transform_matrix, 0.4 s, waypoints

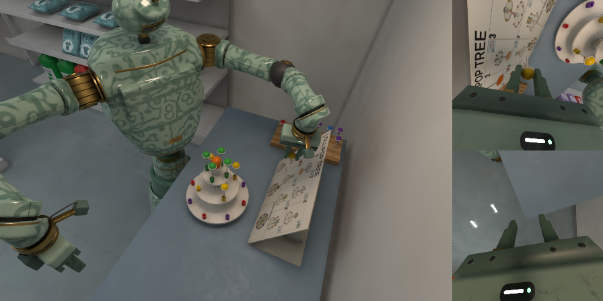R 498 -428 304, 0 1 -100, 92 40 1, 45. L 552 237 272, -11 5 -99, -76 -65 5, 26. Base. Camera 856 -257 892, -54 39 -74, 58 81 1
right matrix: -0.396 0.918 0.000 0.498 0.918 0.396 0.015 -0.428 0.014 0.006 -1.000 0.304; gripper: 0.045
left matrix: 0.643 -0.759 -0.106 0.552 -0.758 -0.650 0.051 0.237 -0.107 0.047 -0.993 0.272; gripper: 0.026
base: 0.000 0.000 0.000

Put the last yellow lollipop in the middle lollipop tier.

right matrix: -0.396 0.918 0.000 0.497 0.918 0.396 0.016 -0.428 0.015 0.006 -1.000 0.304
left matrix: 0.320 -0.945 -0.072 0.576 -0.943 -0.325 0.068 0.129 -0.088 0.046 -0.995 0.287; gripper: 0.023
